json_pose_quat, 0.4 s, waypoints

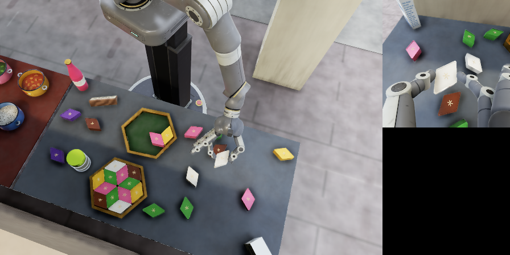R 250 575 915, 64 32 -70, 44 -90 -1, 45, tips 0 -35 176, 30 120 162, 0 33 178, -30 120 162. Camera 628 681 2034, -33 -23 -92, -60 80 2
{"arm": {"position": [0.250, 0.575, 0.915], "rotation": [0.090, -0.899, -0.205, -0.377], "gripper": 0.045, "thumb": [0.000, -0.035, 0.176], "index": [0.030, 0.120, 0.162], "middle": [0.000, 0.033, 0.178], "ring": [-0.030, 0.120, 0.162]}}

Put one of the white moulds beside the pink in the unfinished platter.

{"arm": {"position": [0.319, 0.429, 0.913], "rotation": [0.031, -0.920, -0.069, -0.385], "gripper": 0.030, "thumb": [0.000, -0.033, 0.175], "index": [0.030, 0.120, 0.161], "middle": [0.000, 0.029, 0.177], "ring": [-0.030, 0.120, 0.161]}}
